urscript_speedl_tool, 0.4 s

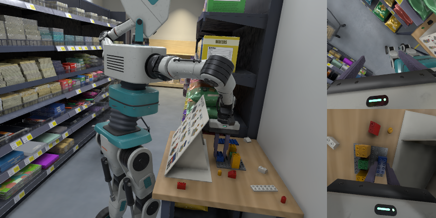R 292 485 919, 0 100 0, -99 0 12, 31. L -154 111 1494, 0 100 0, 65 0 -76, 128. Base. Camera 520, 2 29 96, 100 -5 0

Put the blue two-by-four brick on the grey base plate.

speedl(in_tool([-0.002, 0.001, 0.023, 0.00, 0.00, 0.00]), a=5) # right
rq_move(255) # right
speedl(in_tool([0.000, 0.000, 0.000, 0.00, 0.00, 0.00]), a=5) # left
rq_move(0) # left
set_base([0.000, 0.000, 0.000])
